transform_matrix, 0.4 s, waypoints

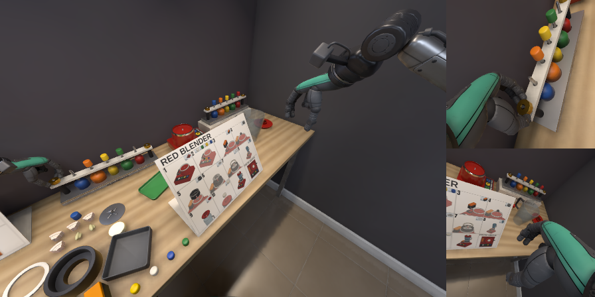R 497 -217 367, -1 1 -100, 97 26 -1, 63, tips 15 7 125, 24 85 125, 6 85 125, -10 40 66, -22 39 59. L 486 665 111, 1 -1 -100, -100 7 -1, 25, tips 15 -25 124, 23 -66 125, 6 -65 125, -10 -42 56, -22 -41 51. Base. Head 0 36. Camera 111 1 572, 78 0 -63, 0 -100 0
right matrix: -0.256 0.967 -0.011 0.497 0.967 0.256 0.010 -0.217 0.013 -0.009 -1.000 0.367; gripper: 0.063; thumb: 0.015 0.007 0.125; index: 0.024 0.085 0.125; middle: 0.006 0.085 0.125; ring: -0.010 0.040 0.066; little: -0.022 0.039 0.059
left matrix: -0.068 -0.998 0.013 0.486 -0.998 0.068 -0.012 0.665 0.011 -0.014 -1.000 0.111; gripper: 0.025; thumb: 0.015 -0.025 0.124; index: 0.023 -0.066 0.125; middle: 0.006 -0.065 0.125; ring: -0.010 -0.042 0.056; little: -0.022 -0.041 0.051
base: 0.000 0.000 0.000
head: 0.000 0.629

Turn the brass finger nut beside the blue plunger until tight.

right matrix: -0.256 0.967 -0.011 0.497 0.967 0.256 0.011 -0.218 0.013 -0.008 -1.000 0.367; little: -0.021 0.039 0.059
left matrix: 0.314 -0.949 0.011 0.484 -0.949 -0.314 -0.008 0.665 0.011 -0.008 -1.000 0.114; gripper: 0.033; thumb: 0.015 -0.022 0.124; index: 0.023 -0.071 0.125; middle: 0.006 -0.070 0.125; ring: -0.011 -0.043 0.056; little: -0.021 -0.041 0.051
head: -0.003 0.626
